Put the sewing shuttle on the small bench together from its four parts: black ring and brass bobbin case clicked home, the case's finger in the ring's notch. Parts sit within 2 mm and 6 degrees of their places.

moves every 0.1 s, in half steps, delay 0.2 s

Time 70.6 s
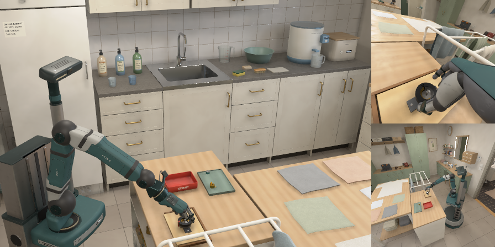C524 R502754583525592530578500437046t515505625i515588625m506544574e388667598

hold
Rt500505500i500493500
Rt500511500i500487500
Ri500487500
Rt500510500i500489500
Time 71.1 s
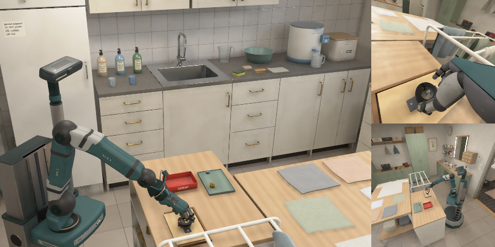C524 R502754583525592530578500437042t515507625i515585625m506544574e387667598

Rt500509500i500495500
Rt500500499i500497500
Rt501512498i502484497m500500498
Rt500503499i500496499m500499500
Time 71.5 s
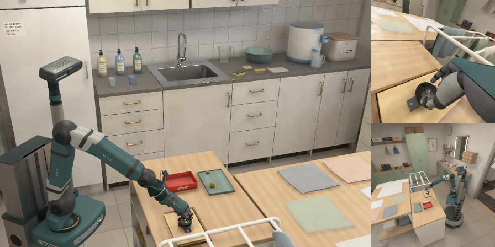C524 R502754583525592530578500437024t515520625i515572625m506544574e387667598

Rt501516497i502487497m500500498
Rt499498501i499508502m500500501
R500502500
R500508500
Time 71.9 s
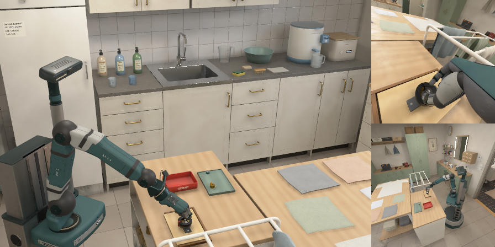C524 R502754583525592530578500437009t516529623i517562623m506543573e387667598

R500516500i499503500
R500522500
R500524500
R498526499
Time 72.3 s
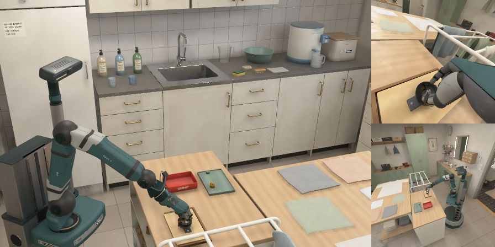C524 R502756583525592530578500437019t515523624i515571626m506543574e389667598

R500536500
R500536500
hold
R503534499499500502500t499498501
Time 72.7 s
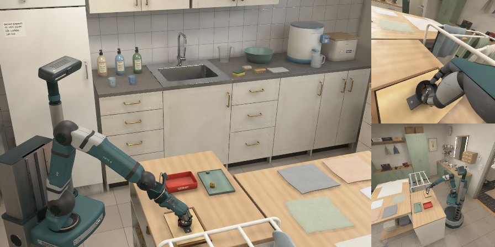C524 R501757583525592530578499437019t516524624i515571625m506543574e390667598

hold
Rt498497501
hold
Rt498494501i500502500
R503524499
R503514499t498493502
R503502499i500503501
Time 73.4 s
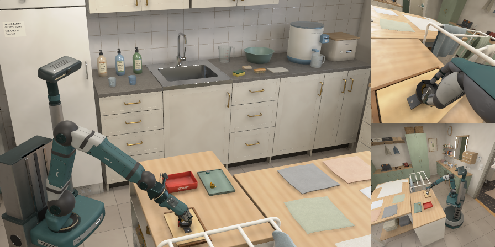C524 R502757583524592530578500437019t516524623i515571625m506543574e389667598

R501492498t498492502
R499486497t499492501i500501500
R499482497t500497500
Rt501502499
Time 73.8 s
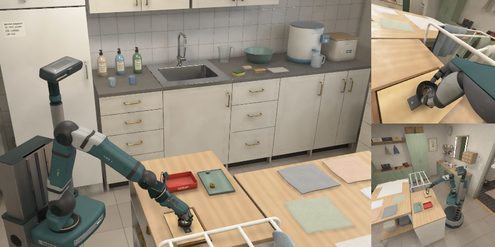C524 R502755583524592530578500437028t514516625i515574626m506543574e388667598

R501496498t501504499
hold
hold
hold
hold
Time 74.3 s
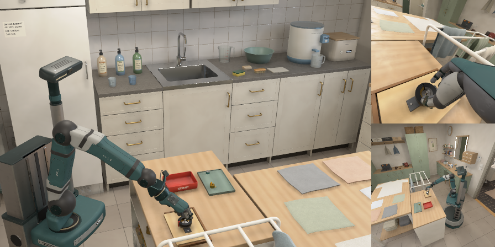C524 R502754583524592530578500437024t515520624i515574625m506543574e388667598

R499500502
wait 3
R507478522500496500500t501503500i500497500
R514460548500490500500t501514497i501487497m500500498
R521460574503486499500t501505499i501495499m500500501
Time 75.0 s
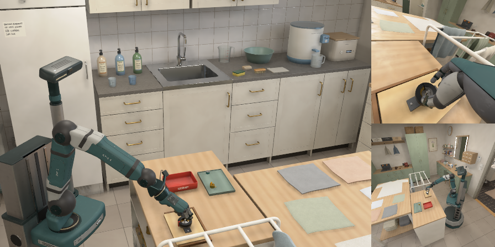C524 R502753584524592531579500438023t515520624i515573625m506543574e387667599

R528474592503484499500t501515497i501486497m500500498
R533486606505482498500t500495502i499505502m500500501
R533492611505482498500
R533498613505482498500
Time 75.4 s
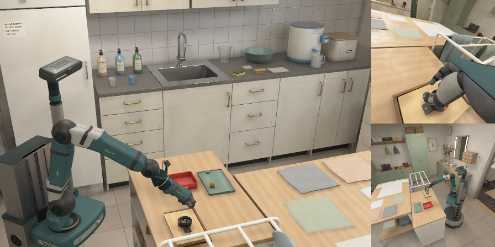C524 R507747599522592534584500446006t516532622i516562623m506543573e388667601

R533504613505482498500
R533508613505482498500t500499500
R533508613505484498500
R533510613506484496500
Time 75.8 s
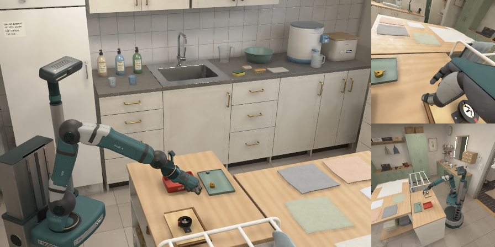C524 R513746621518590539590501457018t515524625i515570626m506543574e395668604

R533512613506486496500
R531516612507486498500
R531518610507488498500
R530518607505488498500
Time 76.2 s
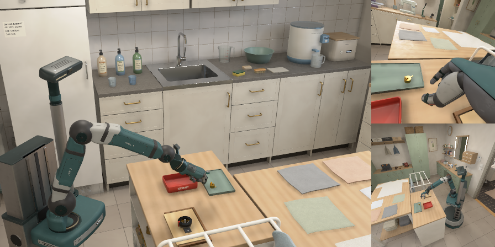C524 R520748643515589544594500467018t515524625i515570626m506543574e405672609

R529520605505488498500
R527522598505490498500
R525522588505492498500
R519520573505494498500
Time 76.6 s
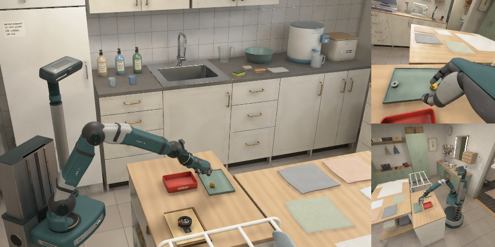C524 R526752665511587548597501476018t515524625i515570626m506543574e414678617

R515520561504496500500
R512520547503496499500
R508520535503496499500
R504512518
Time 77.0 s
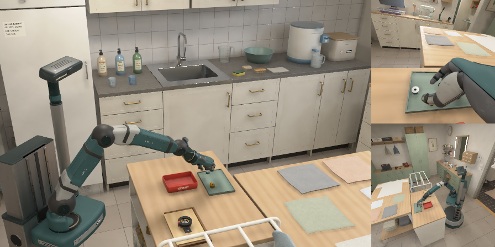C524 R530757679509586551598501480018t515524625i515570626m506543574e421683622

hold
R500500500
hold
R500502500
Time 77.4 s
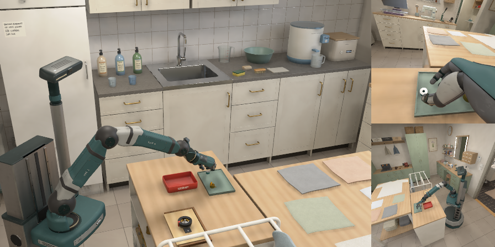C524 R531759682509585552598501481018t515524625i515570626m506543574e422684624

R502514507
R503526514500498500500
R504530517
R501522513500498500500
R499512508
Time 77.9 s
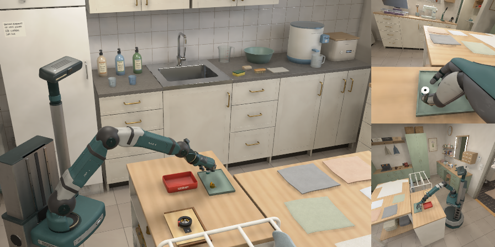C524 R532763685509585552598501482018t515524625i515570626m506543574e424687625

hold
hold
hold
Rt500506500i500494500
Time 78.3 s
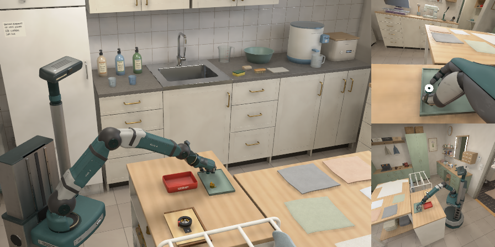C524 R532764686508585552598501483018t515524625i515570626m506543574e424687626

hold
Rt500506500i500493500
Rt500505500i501493500
R501500498t500504500i501493500
Rt500501499i500497499
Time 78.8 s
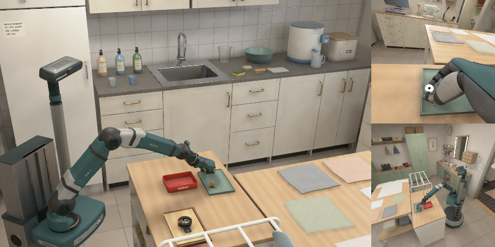C524 R532764686508585552598501483008t516530625i516563626m506543574e424687626

Rt500505498i500494498m500500499
Rt500508497i500493497m500500497
R500498500i501493498
R500492500m500500497
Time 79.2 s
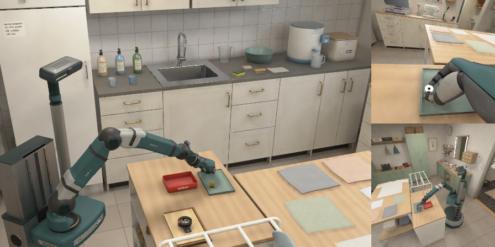C524 R532764686508585552598501483007t515530624i515561626m506544573e424687626

R500482496m500500497
R497472490t501507499m500500497
R492466476500502500500
R485464456500506500500m500500497
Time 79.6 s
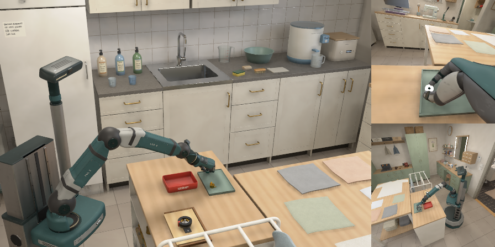C524 R531760684509585552598501482007t515531624i515561626m506544569e423686625

R480462433500508500500
R474464416500512500500
R472470404500514500500m500501498
R468476396500516500500
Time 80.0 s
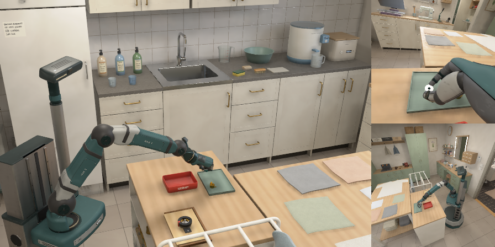C524 R528754673512585551597500477007t516531625i515561626m506544566e416679619

R468480392499516502500
R467484389499516502500
R469488390499518502500
R469492388499518502500
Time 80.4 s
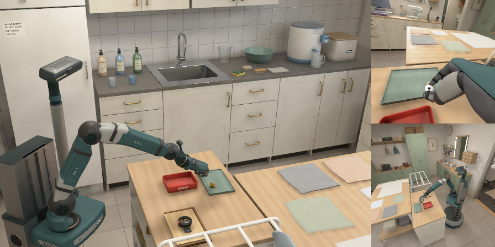C524 R521749651518585550594501466007t516531625i515561626m507545565e405672610

R469494388497518501500
R467494387498520499500
R466496387500522500500
R468500386499522502500
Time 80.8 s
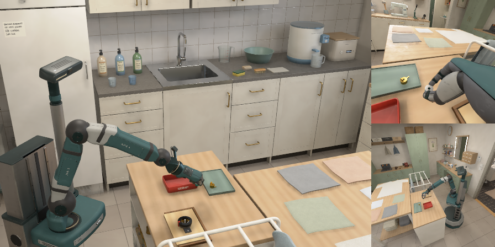C524 R515748629524585547589500454007t516531625i515561626m507545565e395668604

R468502386499522502500
R469504388497522501500
R470506393498522499500
R473510402500520500500
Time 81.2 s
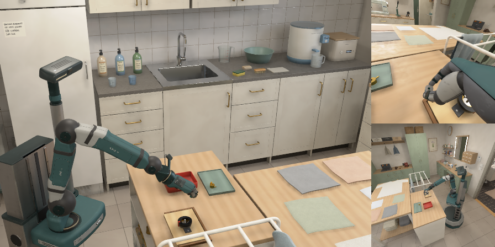C524 R508748607531585543580501440007t516531625i515561626m507545565e387667601

R475512414499518502500
R479514424499516502500
R485518439500512500500
R487522455500510500500
